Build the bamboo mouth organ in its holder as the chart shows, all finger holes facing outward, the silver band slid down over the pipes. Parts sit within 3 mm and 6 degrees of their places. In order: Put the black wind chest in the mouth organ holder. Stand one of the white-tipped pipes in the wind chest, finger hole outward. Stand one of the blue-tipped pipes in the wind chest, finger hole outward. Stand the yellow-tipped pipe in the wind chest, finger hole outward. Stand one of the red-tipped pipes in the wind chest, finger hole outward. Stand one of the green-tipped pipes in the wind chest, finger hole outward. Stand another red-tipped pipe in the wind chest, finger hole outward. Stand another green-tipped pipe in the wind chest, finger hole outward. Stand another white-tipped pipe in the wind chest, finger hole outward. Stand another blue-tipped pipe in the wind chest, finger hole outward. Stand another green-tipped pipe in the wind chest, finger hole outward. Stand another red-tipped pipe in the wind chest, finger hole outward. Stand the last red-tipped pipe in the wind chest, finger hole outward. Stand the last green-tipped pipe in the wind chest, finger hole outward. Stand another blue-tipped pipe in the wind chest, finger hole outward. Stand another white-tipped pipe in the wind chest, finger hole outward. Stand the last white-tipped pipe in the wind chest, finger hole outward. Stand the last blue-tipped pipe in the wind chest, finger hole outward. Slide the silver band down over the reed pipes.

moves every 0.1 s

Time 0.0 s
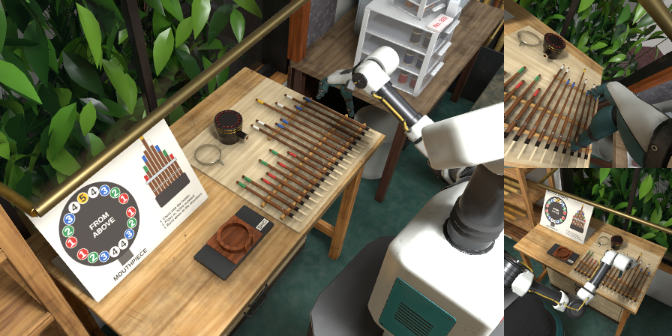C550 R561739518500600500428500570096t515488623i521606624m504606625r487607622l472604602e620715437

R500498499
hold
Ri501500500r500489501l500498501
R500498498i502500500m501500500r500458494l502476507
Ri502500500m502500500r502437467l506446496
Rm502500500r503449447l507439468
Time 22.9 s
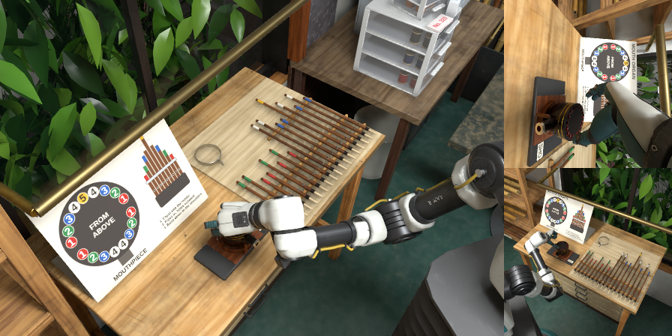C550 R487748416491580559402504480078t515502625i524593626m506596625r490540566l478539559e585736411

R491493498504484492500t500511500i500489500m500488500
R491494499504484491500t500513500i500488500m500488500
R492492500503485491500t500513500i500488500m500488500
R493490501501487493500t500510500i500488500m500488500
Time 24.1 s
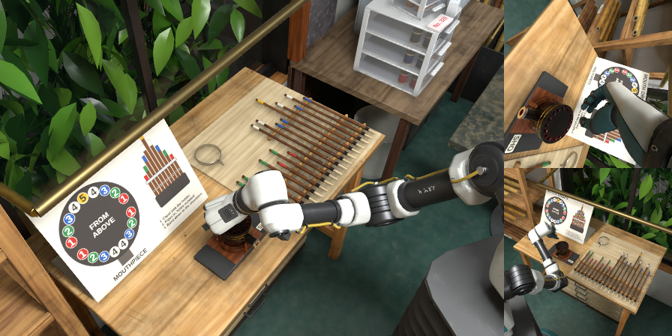C550 R481743417486579559417523449013t515532625i524560626m507561625r490540566l478539559e576730418

Rt500501500 B502486481
B503476467
B504467454
B505460443
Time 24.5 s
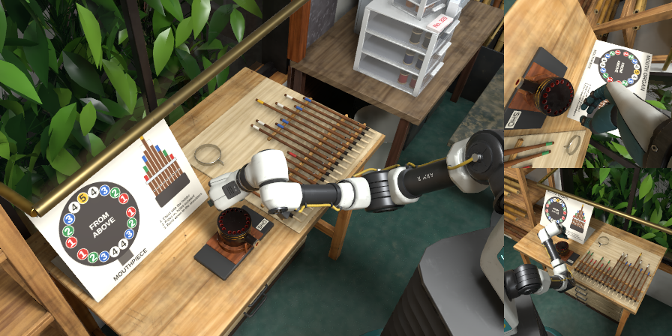C550 R484743439491579560413523457010t515535625i524559626m507559625r490540566l478539559e579730432

B505454435
B505449429
B506447426
B506448426
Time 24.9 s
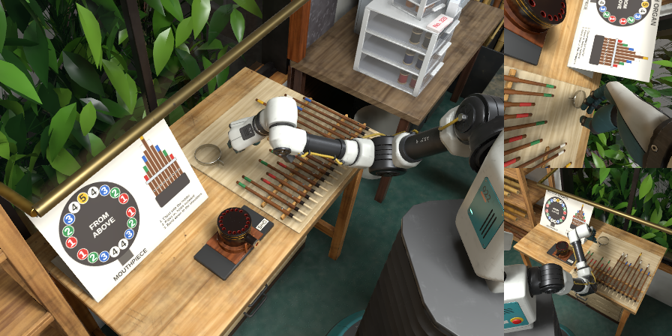C550 R497743488504579561406523476010t515535625i524559626m507559625r490540566l478539559e589730461

B505449428
B504453435
B504458441
B504467452
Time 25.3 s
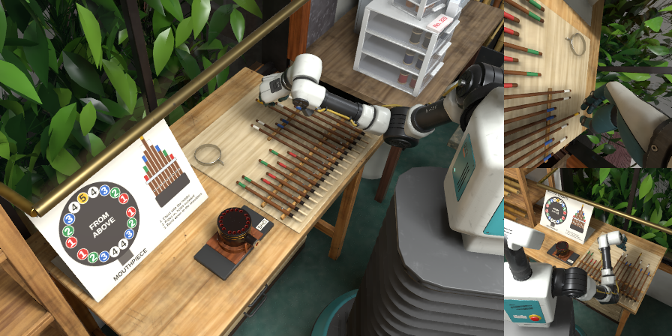C550 R520743531516580559403523495010t515535625i524559626m507559625r490540566l478539559e605730485

B503476465
B502485478
hold
hold
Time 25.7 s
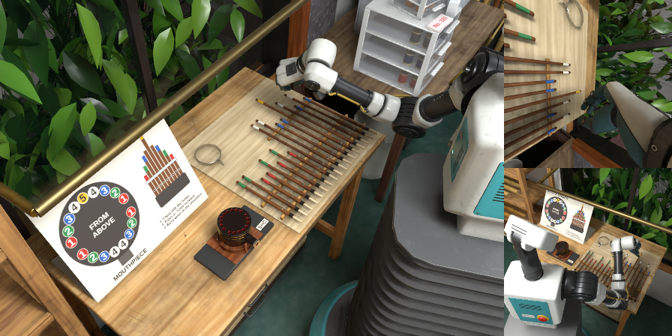C550 R531743545520580557403523502010t515535625i524559626m507559625r490540566l478539559e611730493

hold
hold
hold
R500502502497497500500
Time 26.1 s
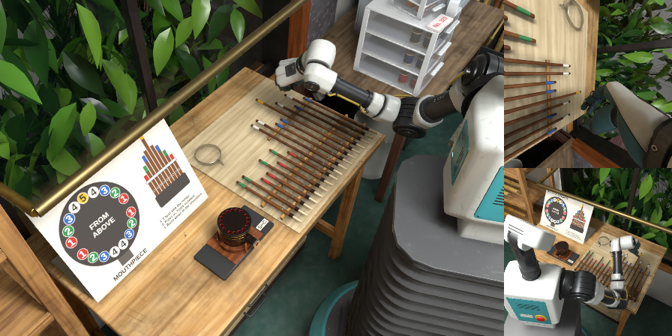C550 R530743544520579557403523502010t515535625i524559626m507559625r490540566l478539559e611730493

R498504502494493499500
R498506504491489498500
R498508505489486498500
R500509505487485498500
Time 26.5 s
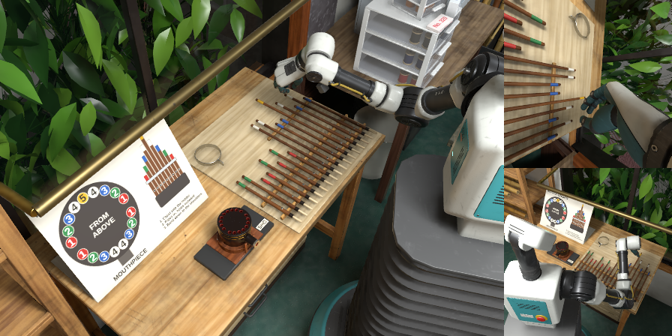C550 R529747546514585550404525485010t515535625i524559626m507559625r490540566l478539559e614725501

R502509505485484498500
R505508504485484499500
R508507503485485500500
R512507502485485501500
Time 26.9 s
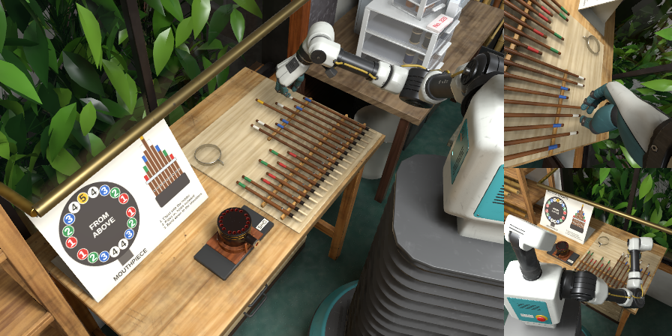C550 R530752547507594533411521459010t515535625i524559626m507559625r490540566l478539559e618716511

R514506501484484502500
R518507500484485503500
R521507498484485504500
R524508496484485505500
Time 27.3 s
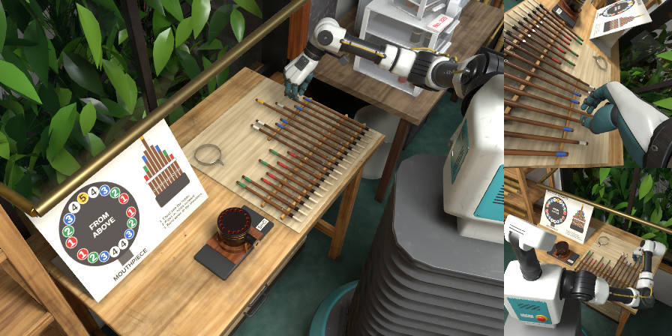C550 R537755547498599512423506437010t515535625i524559626m507559625r490540566l478539559e623708518

R524508495484486505500
R523512492485487505500
R519516491487488506500
R511518492492493504500
